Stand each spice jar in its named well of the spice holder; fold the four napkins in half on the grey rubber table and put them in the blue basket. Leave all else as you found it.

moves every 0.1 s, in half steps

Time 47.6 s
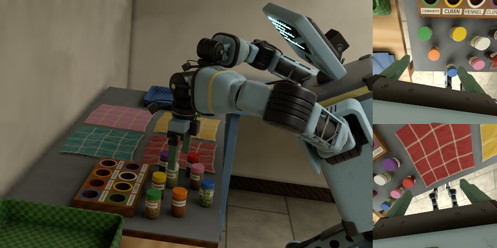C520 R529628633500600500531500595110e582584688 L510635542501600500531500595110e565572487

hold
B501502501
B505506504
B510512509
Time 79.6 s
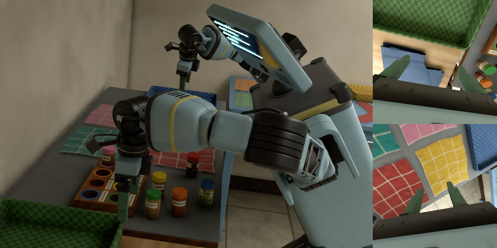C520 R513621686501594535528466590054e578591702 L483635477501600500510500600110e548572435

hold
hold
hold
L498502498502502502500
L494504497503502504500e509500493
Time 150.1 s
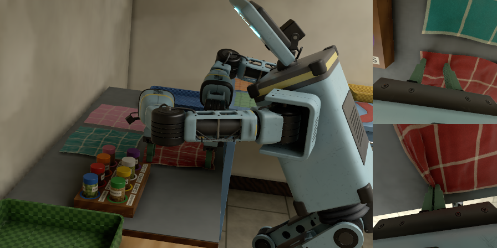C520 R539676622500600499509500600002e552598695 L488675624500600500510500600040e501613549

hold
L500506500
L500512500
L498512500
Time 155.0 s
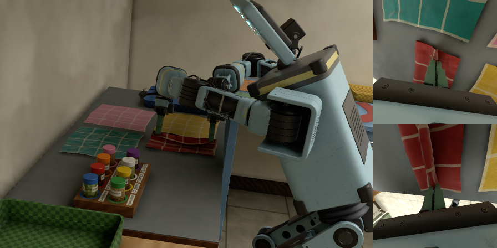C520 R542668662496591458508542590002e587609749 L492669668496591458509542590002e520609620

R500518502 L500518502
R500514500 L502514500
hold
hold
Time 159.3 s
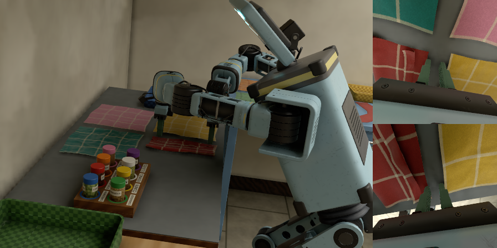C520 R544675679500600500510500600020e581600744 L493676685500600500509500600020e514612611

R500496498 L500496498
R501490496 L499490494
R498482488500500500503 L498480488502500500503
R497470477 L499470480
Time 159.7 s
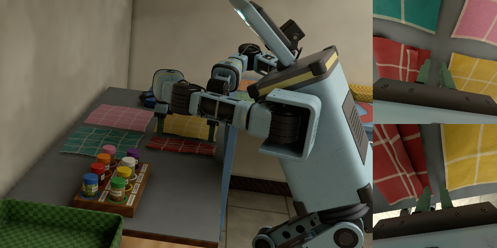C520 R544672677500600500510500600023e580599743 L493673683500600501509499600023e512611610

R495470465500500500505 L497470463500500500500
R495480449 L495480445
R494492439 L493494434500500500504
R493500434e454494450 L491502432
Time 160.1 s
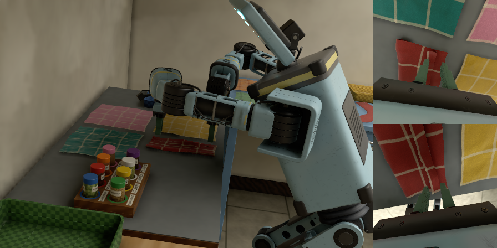C520 R543668668500600500510500600026e573597737 L492669673500600501509499600027e506608598

R493504434500500500503 L491504434
R493504434 L493504432
R494504441 L494504439
R494502451 L494504451
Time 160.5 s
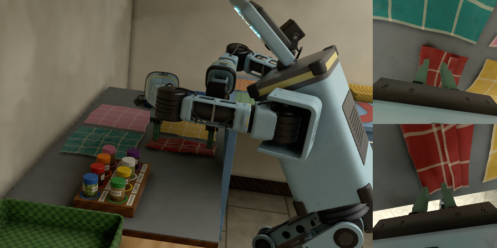C520 R541669654500600500510500600029e564597725 L490670659500600501509499600027e501608583

R497502465 L495504465498500500503
R499502480 L497502477
R499500490 L500500488
hold
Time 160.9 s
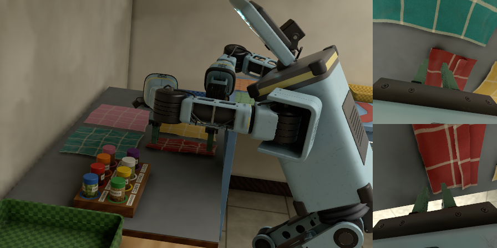C520 R541669648500600500510500600029e562597721 L490671653500600500509500600030e500608578

hold
hold
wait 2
R500512500 L498512498
R500524502 L497524496
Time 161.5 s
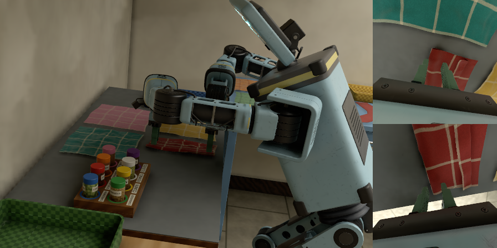C520 R541670648500600500510500600029e561598721 L490671653500600500509500600030e500608578

R500528502 L497528496
R500522502 L498522498
R500516500 L500518498
R500512500 L500512498
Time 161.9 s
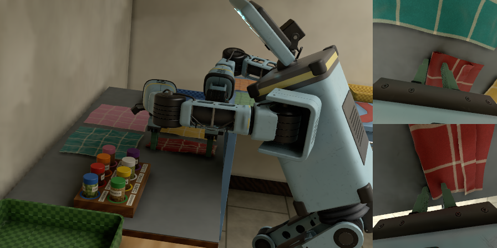C520 R541676649500600500510500600029e561601721 L489677652500600500509500600030e500611577

R500508500 L498506500
R500504500 L500504500
hold
hold
R500504502500500498495 L499504504500500500495
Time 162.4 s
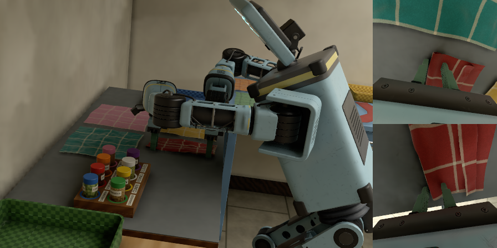C520 R540676649500600500510500600029e561601720 L489677652500600500509500600030e500611577

R501504506 L501504506
R501504508500500500495 L501504506500500500495
R501504508 L501504508
R501504508500500500495 L501504508500500500495
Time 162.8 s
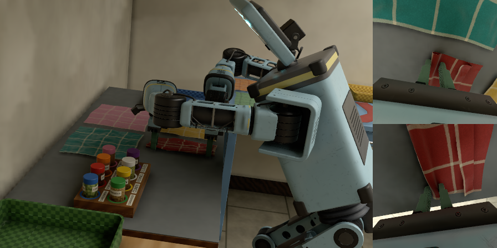C520 R541676650500600500510500600014e561601721 L489677654500600501509499600015e500611578

R501504510 L501504508
R501504508500500500496 L501502508500500498495
R501504508e503492504 L501504508
R501504508500500500497e503492504 L501504508500502500497
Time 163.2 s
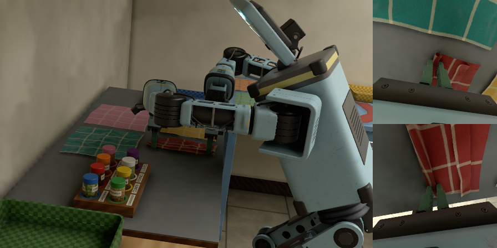C520 R541676651500600500510500600010e562601722 L489677655500600500509499600011e501611580

R501504508e503502506
R501504506500500500497e502502502
hold
L501504504500500500497
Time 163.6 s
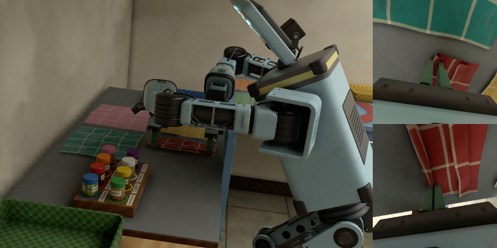C520 R541676652500600500510500600002e562600723 L489677655500600500510500600010e501611580

hold
hold
R500504502500500498505
hold
hold
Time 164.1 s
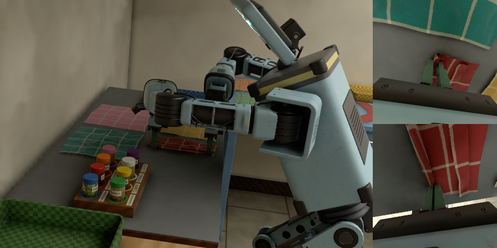C520 R541676652500600500510500600002e562600723 L489677655500600500510500600010e501611580

hold
hold
R501504506500500500511 Le498510502
R503504510500500500518
R502502512
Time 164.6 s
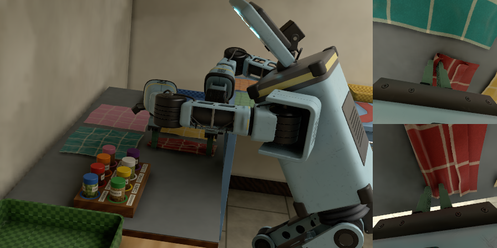C520 R541676652500600500509500600020e563601724 L489677655500600500510500600010e500612580

R500504512502500500507
R500504512
R501500510500500500500
R499490506
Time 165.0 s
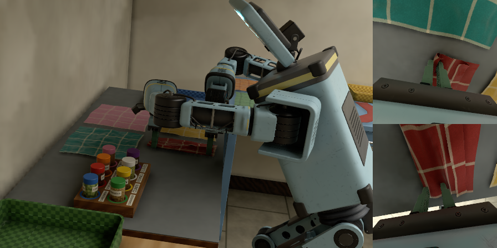C520 R541676654500600500510500600027e564601725 L489677655500600500510500600010e501612580

R499478496
R496480483
R497490475
R498496482
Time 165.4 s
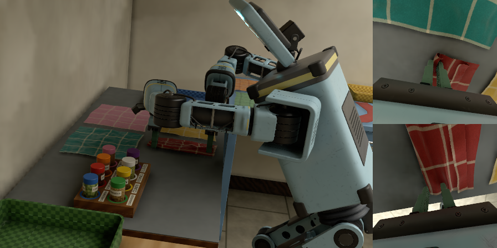C520 R541673652500600500509500600027e563599723 L489677655500600500510500600010e501612580

hold
hold
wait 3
R498502502
hold
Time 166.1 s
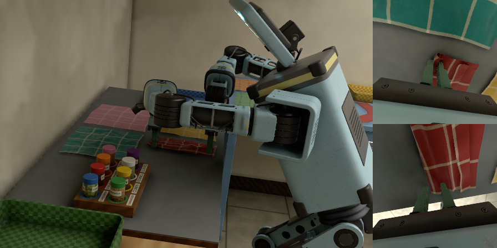C520 R541672651500600500509500600027e562599722 L489677655500600500510500600010e501612580

R500500502
R500500502
hold
R500502500500500500496
R499508496
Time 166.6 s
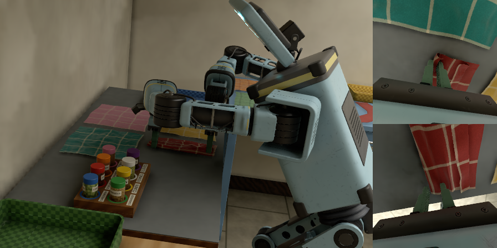C520 R541672651500600500510500600023e562599723 L489677655500600500510500600010e501612580

R497514492
R499516496
R500514500
R500510500
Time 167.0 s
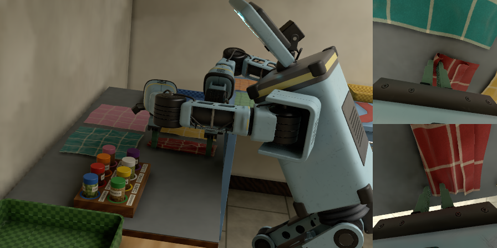C520 R540675650500600500510500600023e561601721 L489677655500600500510500600010e501612580

R500508500
hold
R500504500500500500495
R499504504
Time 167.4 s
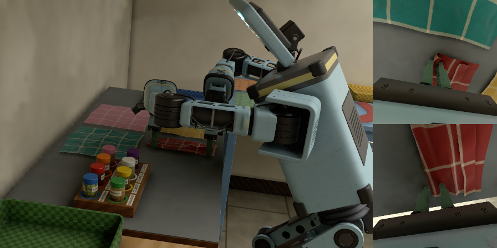C520 R540676650500600500510500600019e561602721 L489677655500600500510500600010e501612580

R499502506500500500495
R501504506
R501504508500500500496
R501504510
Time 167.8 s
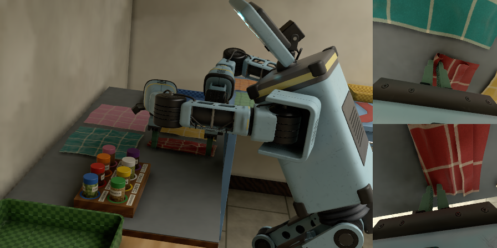C520 R540676651500600500510500600011e562601722 L489677655500600500510500600010e501612580

R501504508500500500497
R501504508
R499504506500500500497
hold
